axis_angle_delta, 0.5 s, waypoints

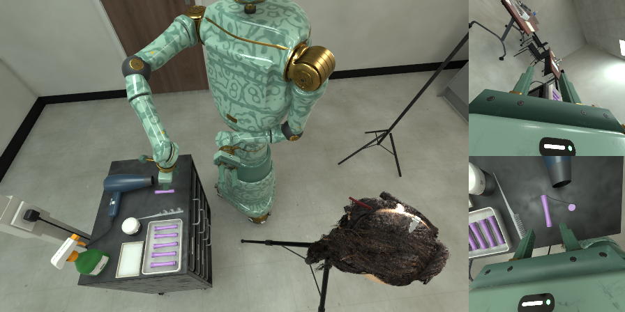R 501 -56 951, 19 -18 -96, -71 -70 -1, 50. L 351 156 981, 71 70 -3, 52 -50 69, 51. Camera 623 451 1744, -41 -39 -83, -64 76 -4

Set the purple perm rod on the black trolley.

right position: -1.1 1.1 2.7; rotation: -0.30 0.92 -0.26 0.2
left position: 0.0 0.0 0.0
